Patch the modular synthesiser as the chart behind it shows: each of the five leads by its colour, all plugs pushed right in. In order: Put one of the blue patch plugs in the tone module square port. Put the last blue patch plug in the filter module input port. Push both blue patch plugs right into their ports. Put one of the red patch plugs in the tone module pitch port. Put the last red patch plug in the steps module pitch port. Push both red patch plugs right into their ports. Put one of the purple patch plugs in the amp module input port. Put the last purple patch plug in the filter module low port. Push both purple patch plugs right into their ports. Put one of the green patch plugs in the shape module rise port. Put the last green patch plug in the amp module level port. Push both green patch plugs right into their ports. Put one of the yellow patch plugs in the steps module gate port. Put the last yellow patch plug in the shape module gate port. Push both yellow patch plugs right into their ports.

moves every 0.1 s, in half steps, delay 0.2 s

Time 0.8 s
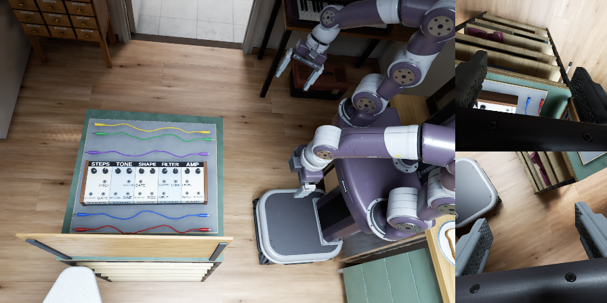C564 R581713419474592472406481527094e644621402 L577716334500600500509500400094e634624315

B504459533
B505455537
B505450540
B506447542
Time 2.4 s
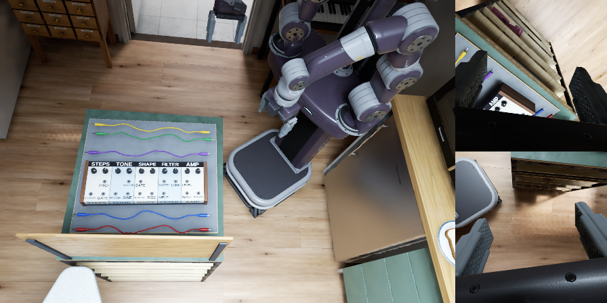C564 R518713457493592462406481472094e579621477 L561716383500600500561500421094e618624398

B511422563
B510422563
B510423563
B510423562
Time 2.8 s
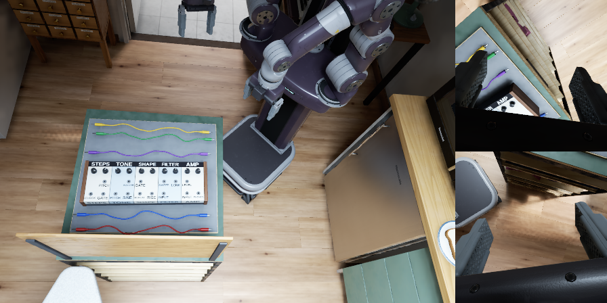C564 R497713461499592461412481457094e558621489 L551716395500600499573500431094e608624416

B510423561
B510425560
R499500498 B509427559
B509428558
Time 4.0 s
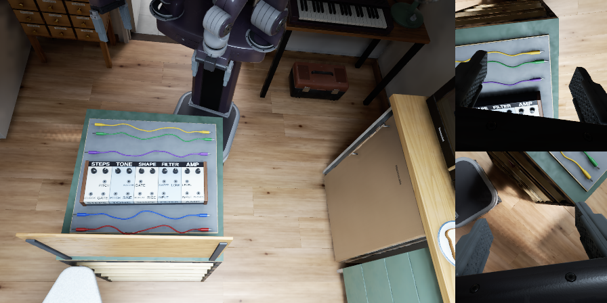C564 R432713450518592466443481420094e468621504 L511716419500600499597500475094e548624466

B505455536
B504460532
B504464529
B503468526
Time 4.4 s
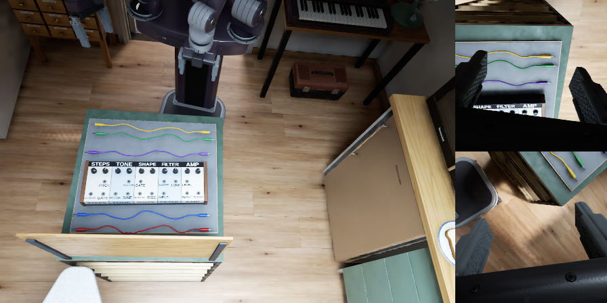C564 R421713444521592468451481415094e453621502 L503716421500600499599500485094e536624471

B502472522
B502477518
B502482514
B501487511
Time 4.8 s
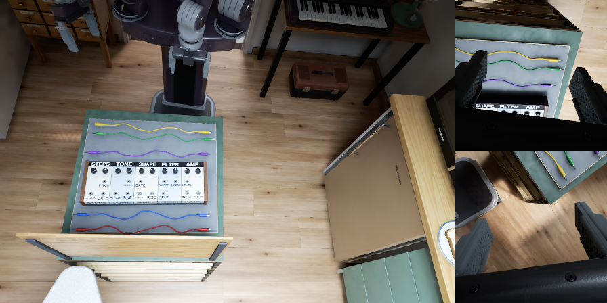C564 R413713439524592469457482411094e440621499 L496716422500600500600500492094e525624474

B500492507
hold
hold
hold
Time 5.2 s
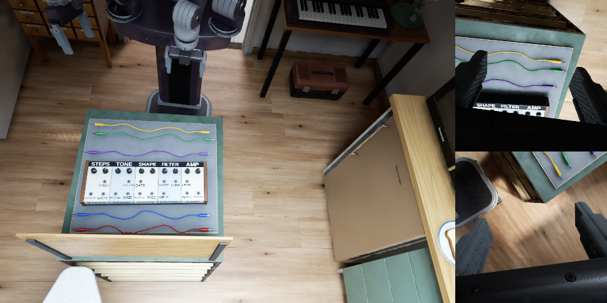C564 R410713437525592470460482410094e434621497 L494716422500600500600500495094e520624476

hold
hold
hold
B503499501
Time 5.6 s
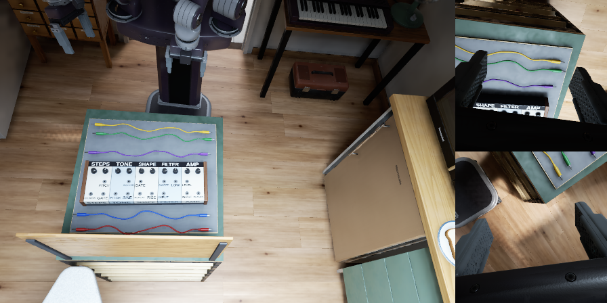C564 R410713437524592470460481410094e434621497 L494716422500600500600500495094e520624476

B513495504
B528490508
B542485512
B550482514
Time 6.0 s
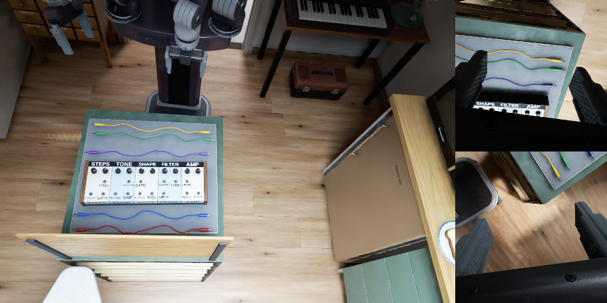C564 R410712433525592469461481410094e432621492 L493716419500600499600500496094e518624471

B552481514
B547483513
B537487511
B522492507
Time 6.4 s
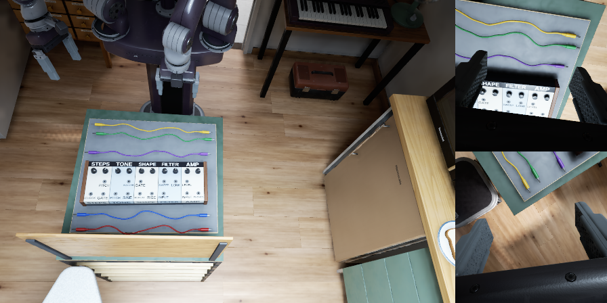C564 R404713410526592472464482408094e426621474 L488717398500600500600500499094e513624456

hold
hold
hold
hold
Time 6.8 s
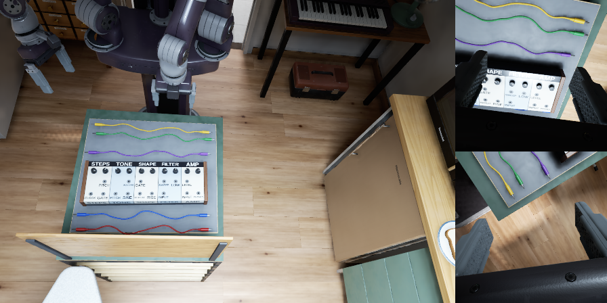C564 R403713402526592472466481408094e423621464 L487716392500600500600500501094e510624448

hold
hold
hold
hold
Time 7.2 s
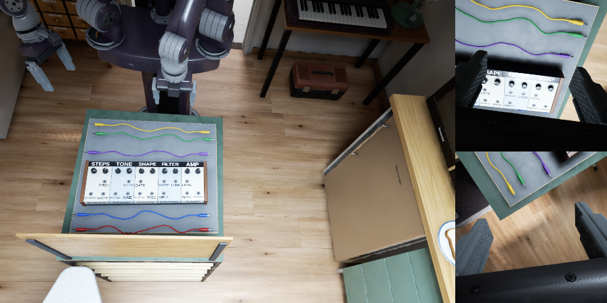C564 R402713402526592472466482408094e423621464 L487716392500600500600500501094e510624447

hold
hold
hold
R500508500e500508500 L500508500e500508500
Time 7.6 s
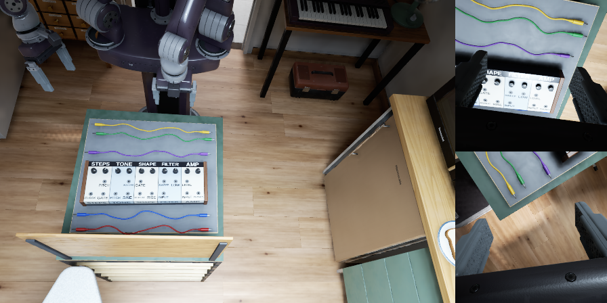C564 R403713402526592472466481408094e423621463 L487716392500600499600500501094e510624447

R500522500e500524500 L500522500e500524500
R501538502e500538500 L501538502e500540500
R503550501e498544496 L503550501e499546498
R503554501e496544495 L503554501e498546495
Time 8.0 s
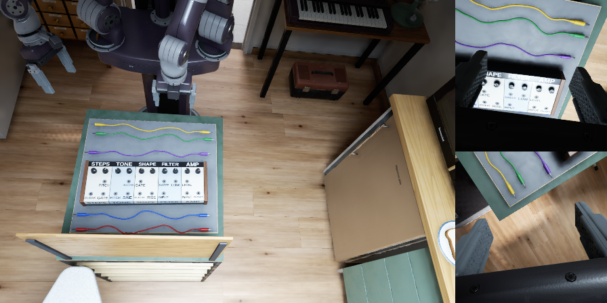C564 R402717402526592472466481408094e423625463 L487721392500600500600500501094e510628447

R500546500e499544498 L501548502e498544496
R501542502e501544502 L501542502e500544500
R501536502e502544504 L501538502e501544502
R501526502e505542506 L501526502e502540505
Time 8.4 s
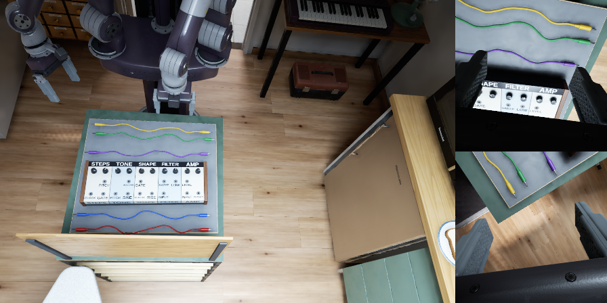C564 R403727402526592472466482408094e422632462 L487730392500600500600500501094e509635446

L501512502
hold
hold
hold
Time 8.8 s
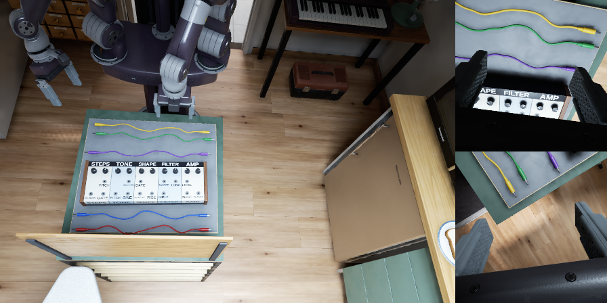C564 R402731402526592471466481408094e423640464 L487735392500600499600500501094e510643447

hold
R507502490 L503500497500496500500
R511502475501502497460 L504500494499490503460
R519502454502502495460 L505500487500482504460
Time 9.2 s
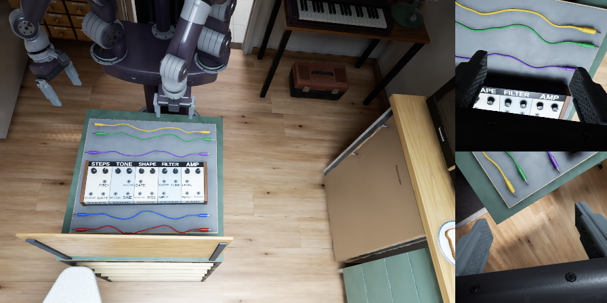C564 R403731402526592472466481408094e423639464 L487735392500600500600500501094e510643447

R525502434503504492460 L505500482499476507460
R533504417502508490472 L507500477500468509476
R537504407501510488500 L509500476498464510500
R538504404501512488500 L512500473498464510500
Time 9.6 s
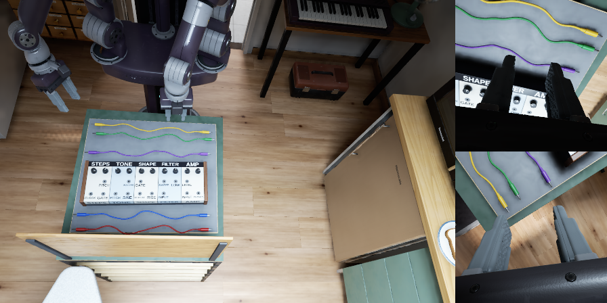C564 R407733389530592473462486409030e418640454 L488735389496600499598504519030e510643445

R538504404500514489500 L510498474498464510500
R538504404499518487500 L511498475500462509500
R538502404499520487500 L511500475500462509500
R538502404497522488500 L510500474500462511500
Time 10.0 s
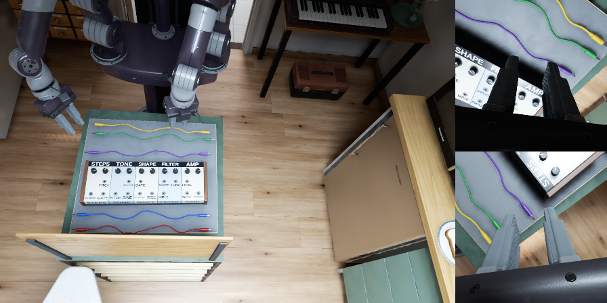C564 R414734371534590472454490412030e415642443 L490735383490599496591511541030e511644443

R538502404497522488500 L510500474499464512500
R538502404496522486500 L510498474499464512500
R537502407496522486500 L510498474500464509500
R533502413496522486500 L510498474500464509500
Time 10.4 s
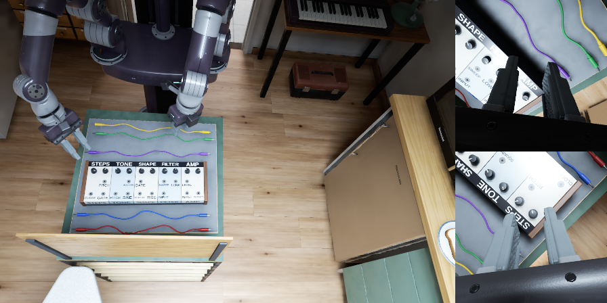C564 R422735351536587467440494420030e414647429 L492735378484598493575517563030e512644441

R529500423496520486500 L510500474500462511500
R521500445497516488500 L511500475501462513500
R513498466497510493500 L510500474500464511500
R506496484497506497500 L510498474500464511500
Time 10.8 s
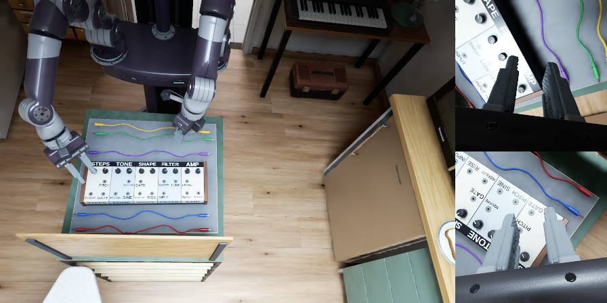C564 R428736333539583460429499429030e415654418 L494736372479597489554521581030e513645438

L510498474501464513500
R501498502 L511498471501464513500
L511500471500464511500
L511500471501464513500
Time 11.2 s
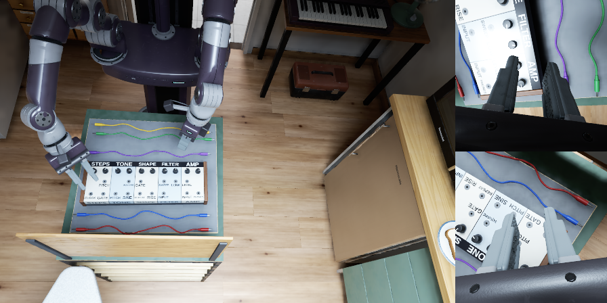C564 R429736330539582458427500432030e416656415 L496736366474595484529524593030e515646435

L509500472501464513500
L511498471501464513500
L511498471501464513500
L511500471502464514500
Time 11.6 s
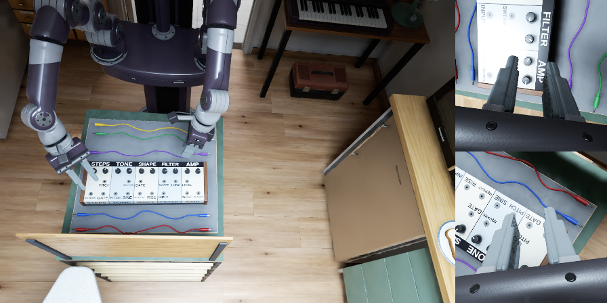C564 R429736330539582458427500432030e416656415 L498736359471593478502524597030e516647432

L511498471502464514500
L512498468502464514500
L510500469502464514500
L511500471502464514500
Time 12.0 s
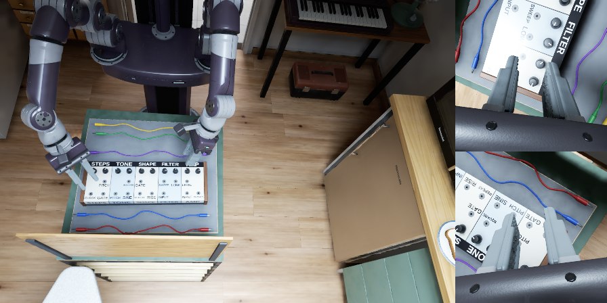C564 R429736330539582458427500432030e416656415 L500736352468590472474521594030e518649429

L513498470502464514500
L513498470503464516500
L510498469501466517500
L512498468501466517500
